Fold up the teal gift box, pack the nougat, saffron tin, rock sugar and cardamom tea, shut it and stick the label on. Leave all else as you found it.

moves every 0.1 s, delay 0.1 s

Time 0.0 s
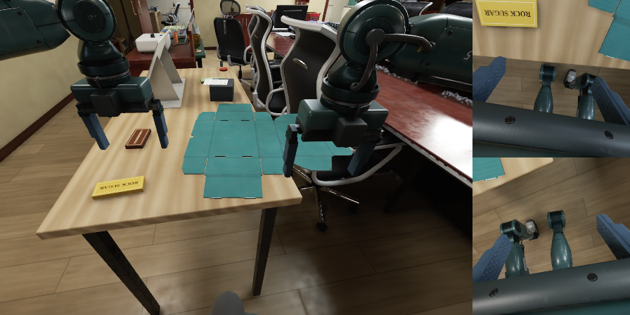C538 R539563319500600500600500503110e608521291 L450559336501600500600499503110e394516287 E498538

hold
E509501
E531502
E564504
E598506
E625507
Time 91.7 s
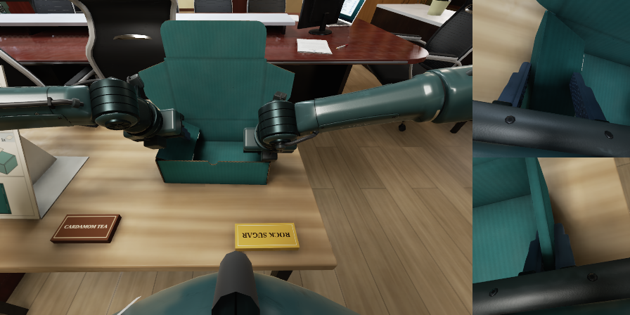C543 R519592354502581559600499498009e588526306 L463583355509578562600491497043e390527291 E500544

L495518501500500510490e509502509
L493516500499500504488e502503502
L494514500499500501490e498505499
L493512500499500500486
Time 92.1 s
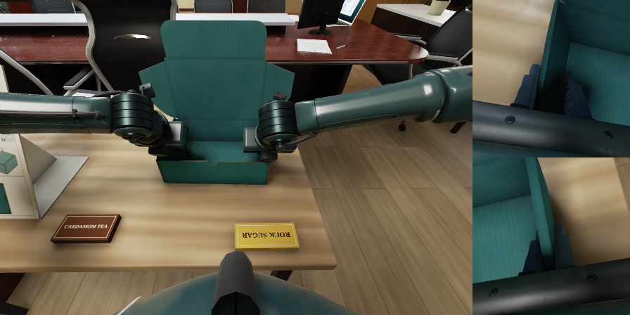C543 R519592354502581559600499497009e588526306 L461588355502578562600500497025e392528293 E500544

L493511500499500500490
L494509500498500500490
L496507500498500501491
L497505500498500501493
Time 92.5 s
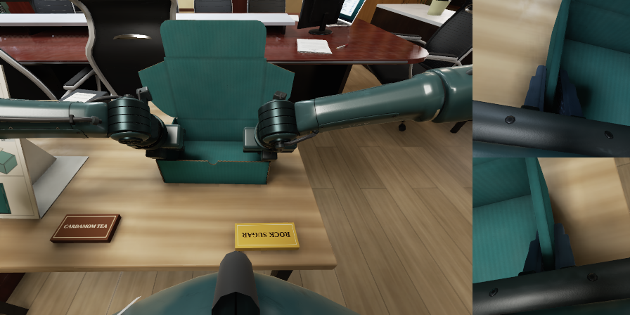C543 R519592354502581559600499498009e588526306 L459589355502578562600500497011e391529292 E500544

L498504500499500500494
L499503500499500500495
L499503500499500501495
L499503500499500501495
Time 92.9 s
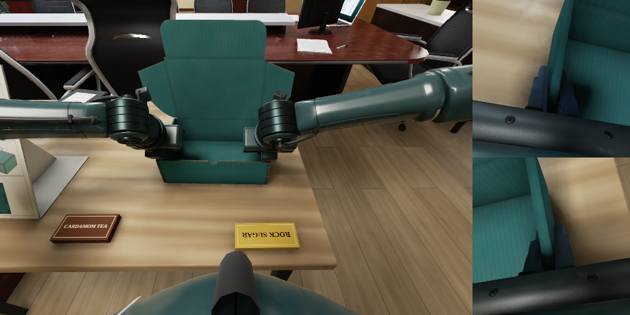C543 R519592354502581559600499498009e588526306 L459589355502578562600499497009e391529292 E500544

hold
hold
hold
hold
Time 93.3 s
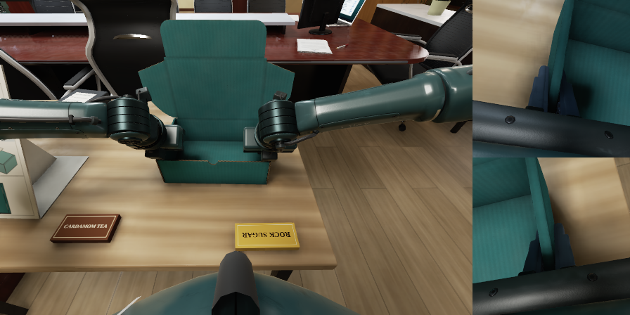C543 R519592354502581559600499498009e588526306 L459589355502578562600500497008e391529292 E500544

L500505500499500500507
L500509500
L500513500
L500516499499500500507
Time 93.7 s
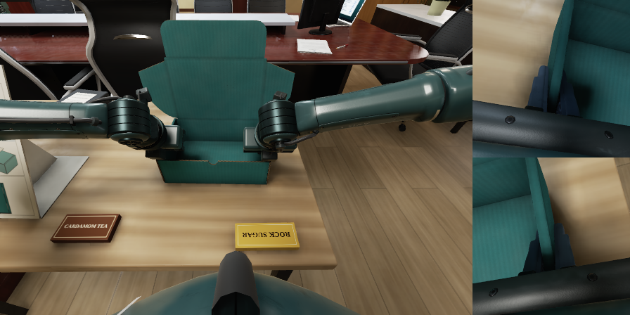C543 R519592354502581559600499497009e588526306 L459590356502578563600500498009e391530293 E500544

L500518499498501500500
L500520499
L500521500
L500522500
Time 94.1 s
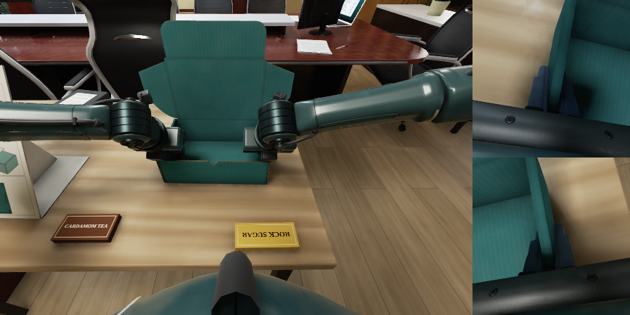C543 R519592354502581559600499497009e588526306 L459591355502580560600500498009e391530293 E500544

hold
L500520501
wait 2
R500506502501500499521 L500519500501500500521
R501508501500500499500 L500519500500500500500
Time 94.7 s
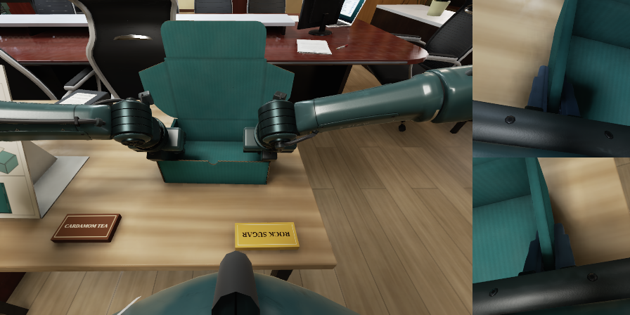C543 R519592354502581559600499497009e588526306 L459592356502580560600500498010e391530293 E500544

R501509501
R501506502 L500513501
R501496502 L499494502e498495498
R501482502 L499469502503499501540e497485495
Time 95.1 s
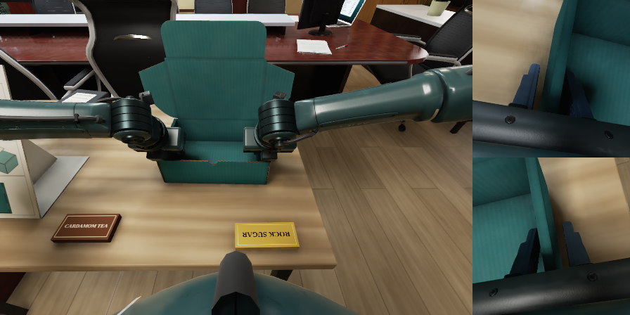C543 R519592354502582558600499498030e588526306 L459592355503582557600499497031e391529293 E500544

R501463501 L498442503504499500540e497475491
R503454498501501500540 L495432500503498500540e496471488
R512456491497504501540 L490431499500493500532e498470488
R523464484494508502540 L485433498498487499500e502471490
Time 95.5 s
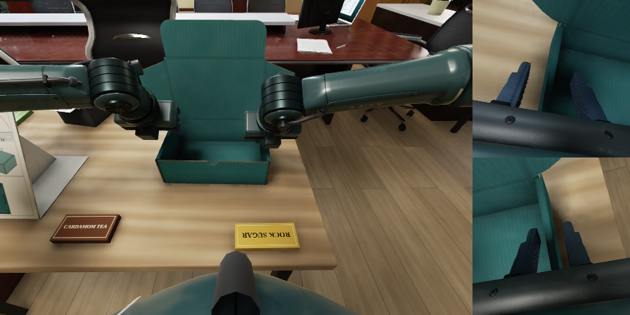C543 R520577353503581558600499496039e591517302 L457569354501581559600500499062e390518288 E500544

R533477476492512503500 L481434496496484499500e504472491
R538488470490515504500 L476435495496483499500e504473490
R540496468489516504500 L467443493496483499500
R541498467489516503500 L457451492496483499500
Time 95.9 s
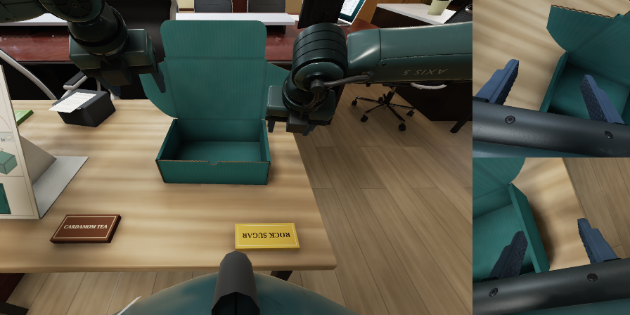C543 R534568342508588547598502479074e603514293 L448542352489584554598498522080e391508283 E500544

R541498467489516503500 L445461491496483499500
R541497467489516504500 L439469490496483499500
R541497467488516504500 L436473490496483499500e486498479
R539498468489515503500 L437474490496484499500e489497481
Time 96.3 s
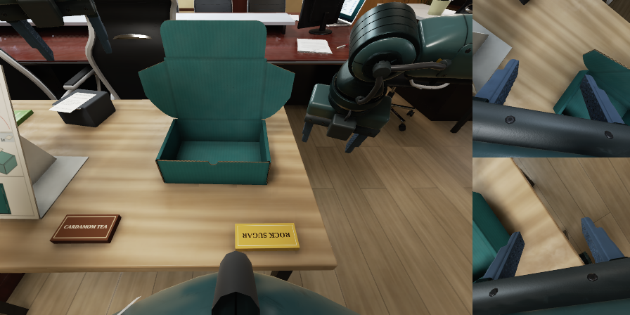C543 R552567328512595530590503457074e616517281 L425526348479587544589498545080e385506275 E500544

R531498475491512502500 L447478491497486500500
R521499482493509502500 L459484493498489500500
R511500491496505501500 L477492497499494500500
hold
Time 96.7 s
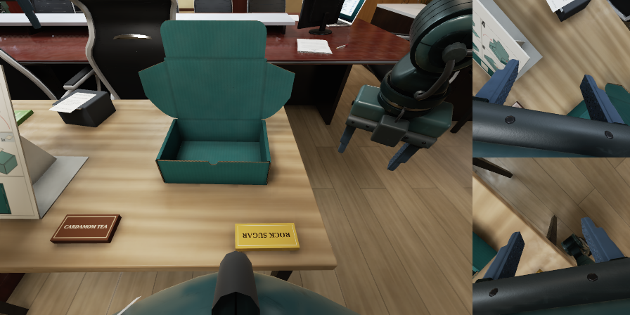C543 R563566319512598517582500443074e623519273 L405517345473589537580499560080e383506271 E500544

hold
L500501501
hold
B500501500
L500500500 B499503499
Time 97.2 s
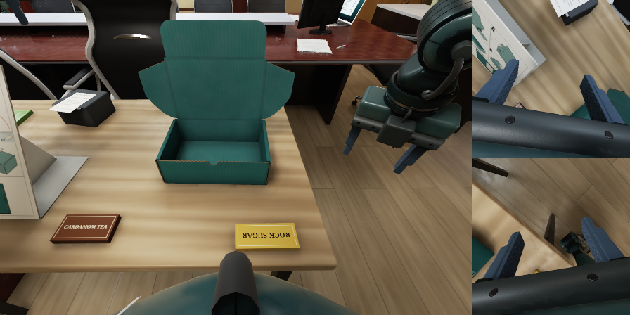C543 R563566318512598517582499443074e623519273 L404517345473589536579499561080e383506271 E500544

R500500500 B497505497
B496507496
B495509494
B495511493
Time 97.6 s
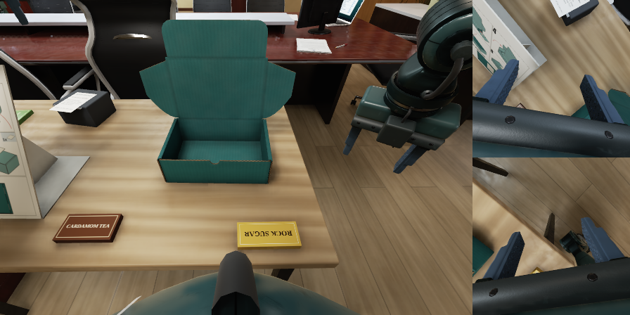C543 R563566318512598517582500443074e622519273 L404517345473589536579499561080e382506271 E500544

B494512492
B493514491
B491516490
B490518489
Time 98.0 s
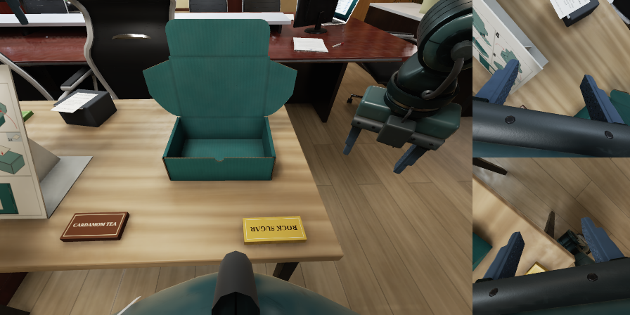C543 R563566318512598517582500443074e622519272 L404517345473589536579499561080e382506271 E500544

B490520488
B489522486
B488523485
B487525484
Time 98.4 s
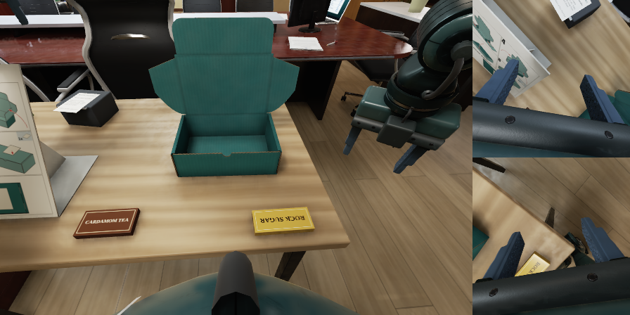C543 R563566318512598517582499443074e622519272 L404517345473589536579499561080e382506271 E500544

B487526484
B486528483
B485530482
B485531481
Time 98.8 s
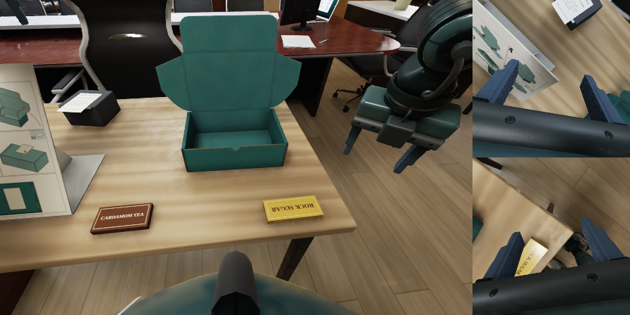C543 R563566318512598517582500443074e621519271 L404517345473589536579499561080e381506271 E500544

B484533479
B483534478
B482535478
B482536478
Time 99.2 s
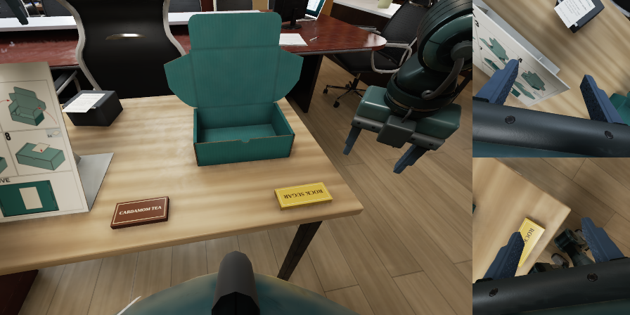C543 R563566318512598517582500443074e621519271 L404517345473589536579499561080e381506271 E500544

B482537477
B481538476
B481538476
B480539476
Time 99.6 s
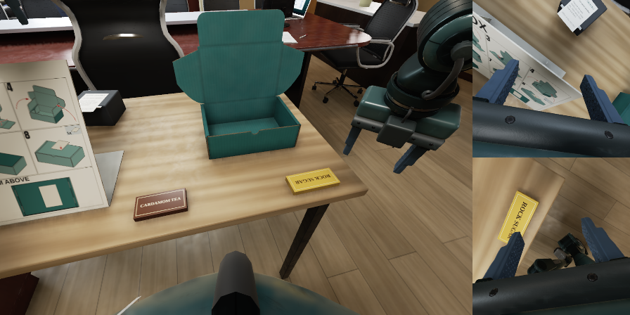C543 R563566318512598517582500443074e621519271 L404517345473589536579499561080e381506271 E500544

B480540475
B479542474
B480542474
B480542474
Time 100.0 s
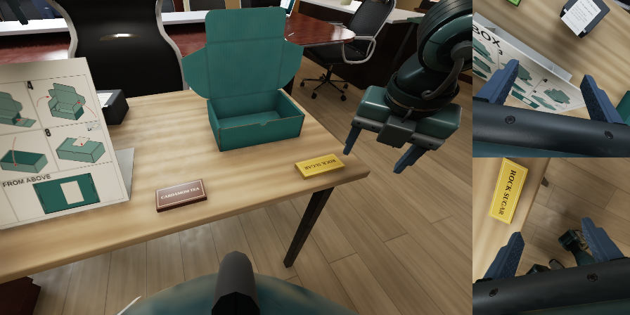C543 R563566318512598517582500443074e621520271 L404517345473589536579499561080e381506271 E500544

B479541474
B479542474
B479543473
B479543473
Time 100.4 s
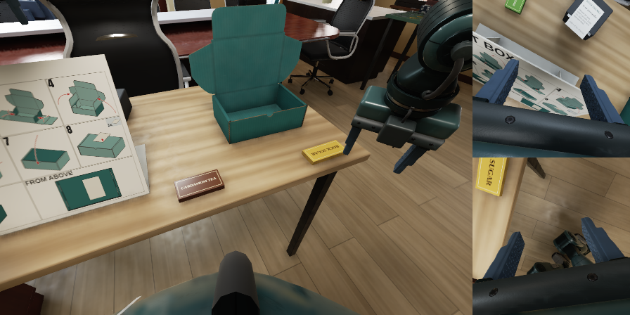C543 R563566318512598517582500443074e621520271 L404517345473589536579499561080e381506271 E500544

B479542474
B479542474
B479542474
B479542474
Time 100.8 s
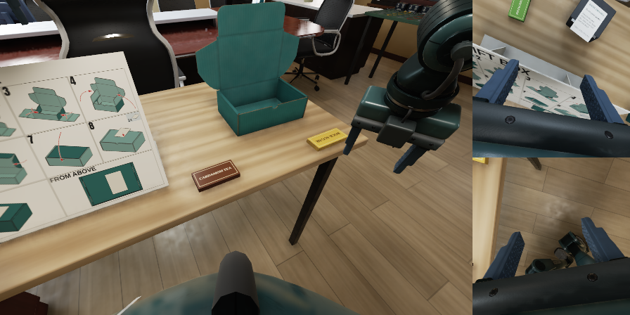C543 R563566318512598517582500443074e621520271 L404517345473589536579499561080e381506271 E500544

B479542474
B480541474
B480541474
B480540475
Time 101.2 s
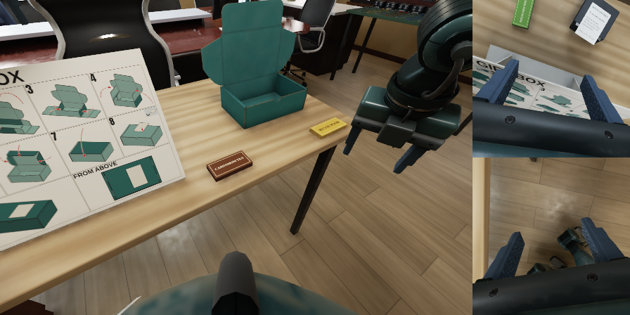C543 R563566318512598517582500443074e621520271 L404517345473589536579499561080e381506271 E500544

B481539476
B482537477
B481537477
R500500500 B482536477
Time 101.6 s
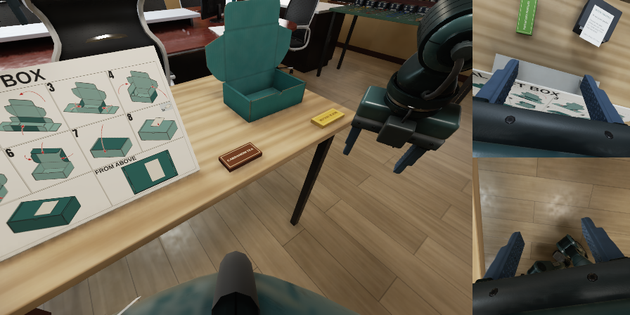C543 R563566318512598517582500443074e621519271 L404517345473589536579499561080e381506271 E500544

B482535478
B483533479
B484532480
B485531481
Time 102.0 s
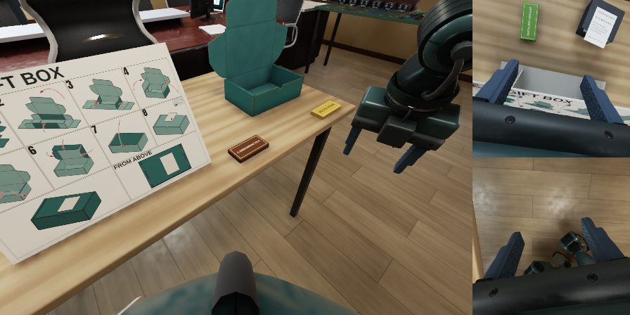C543 R564566318512598517582500443074e621520271 L404517345473589536579499561080e381506271 E500544

B485530482
B485529482
B486527483
B488525484
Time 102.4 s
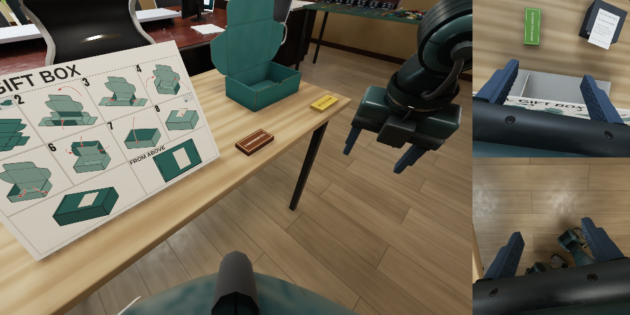C543 R564566318512598517582500443074e622520272 L404517345473589536579499561080e382506271 E500544

B489523486
B489522486
B489520487
B491518489
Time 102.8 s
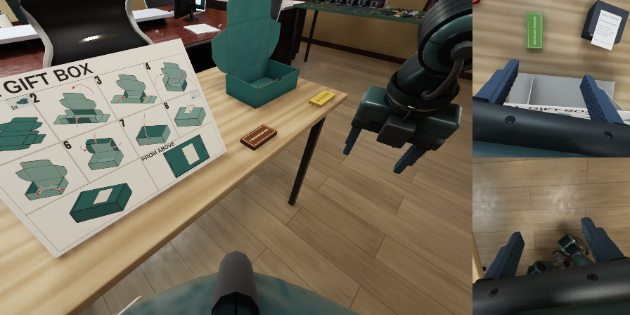C543 R564566318512598517582499443074e622520272 L404517345473589536579499561080e382506271 E500544

B492516490
B493514491
B493512492
B494510494
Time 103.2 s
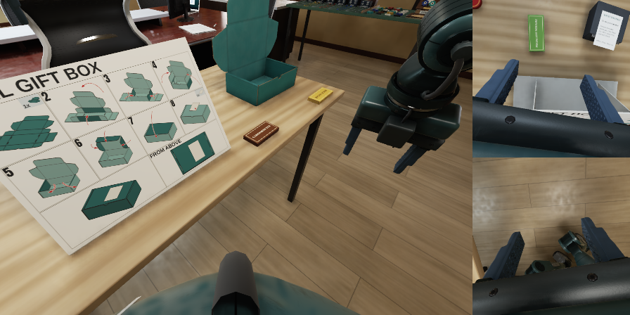C543 R564566318512598517582499443074e622520273 L404517345473589536579499561080e382506271 E500544

B495509495
B497507495
B498505497
hold
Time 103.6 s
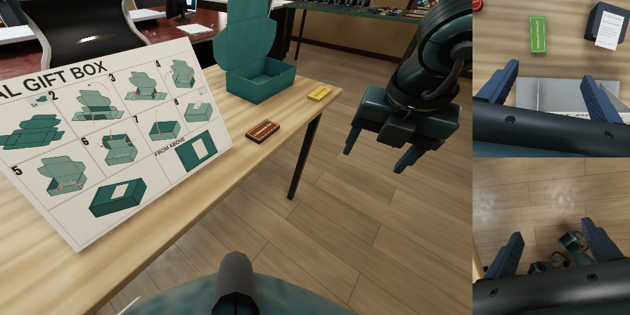C543 R564566318512598517582499443074e623520273 L404517345473589537579499561080e383506271 E500544

B499501500
hold
hold
hold
L485503498499499500500
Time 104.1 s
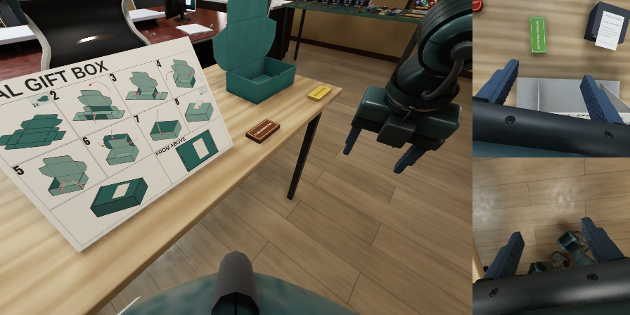C543 R564566318512598517582499443074e623520273 L404517345473589536579499561080e383506271 E500544

L468507496499499499500
L451512493498498498500
L442513492498497498500
L437514491498497498500e485517482
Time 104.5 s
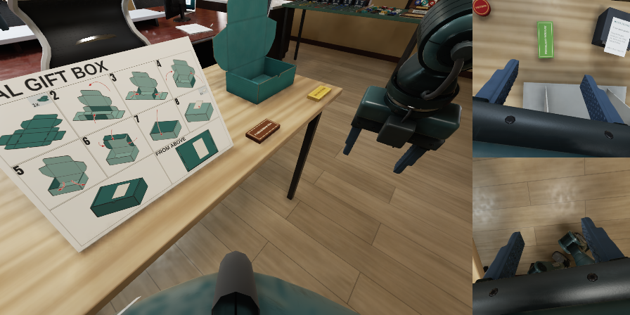C543 R564566318512598517582500443074e623520273 L389520343474590534578499562080e377512266 E500544

L436515491498497498500e488514483
L437518492497497498500e491513487
L440523492497497498500e492514490
L444533493497497499500e492516491
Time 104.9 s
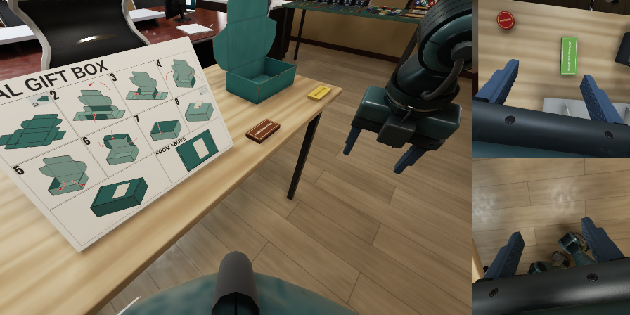C543 R563566318512598517582500443074e623519273 L362528340476592530575499566080e373518260 E500544

L451542493497497499500e493517490
L459550495498497498500
L466555496498497498500
L472558496498497499500
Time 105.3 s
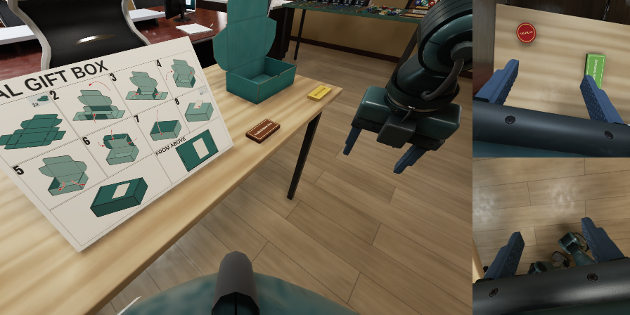C543 R564566318512598517582500443074e623519273 L343546337478594525572499569080e370526256 E500544

L474559496498497499500
L474560497498497498500
L475558497498497498500
L480547497498497498500
